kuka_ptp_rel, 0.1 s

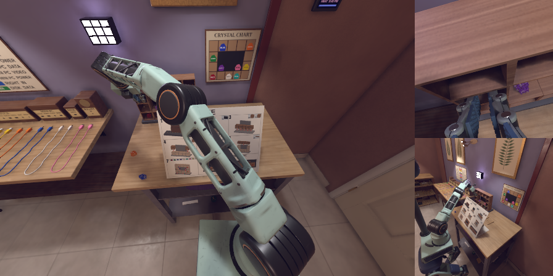R joints -36 58 32 41 -55 64 55, 640 516 171, 57 9 -82, 16 -99 0, 14. Torso joints 302. Base. Camera -1 137 587, 67 2 -74, 3 -100 0

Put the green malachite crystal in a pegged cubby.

PTP_REL {A1 0.96, A2 -1.33, A3 2.12, A4 2.67, A5 -1.71, A6 0.43, A7 1.67}
GRIP(20.1)
